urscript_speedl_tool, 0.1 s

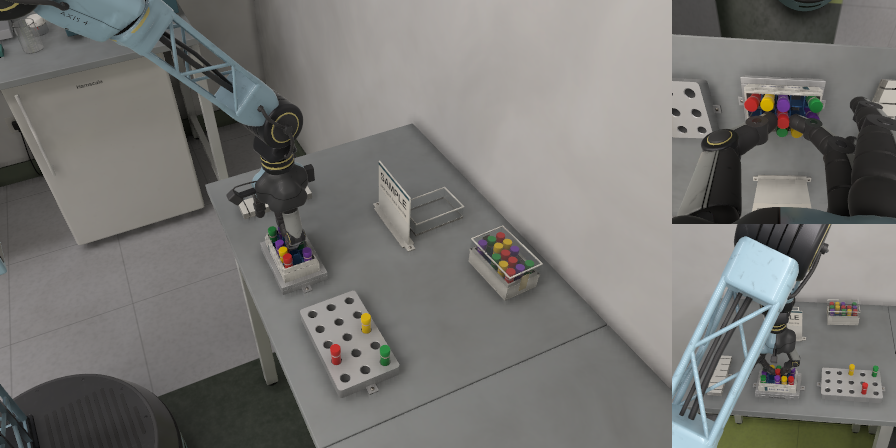R -139 823 855, -1 100 1, -39 -1 92, 13, tips 0 -20 175, 30 95 177, 0 16 178, -30 103 173. Base. Camera 910, -4 68 73, 100 5 0

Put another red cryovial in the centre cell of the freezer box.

speedl(in_tool([0.000, 0.000, 0.000, 0.00, 0.00, 0.00]), a=5)
rq_move(255)
set_thumb([0.000, -0.012, 0.003])
set_index([0.000, 0.000, 0.000])
set_middle([0.000, 0.033, 0.015])
set_ring([0.000, -0.010, 0.015])
set_base([0.000, 0.000, 0.00])
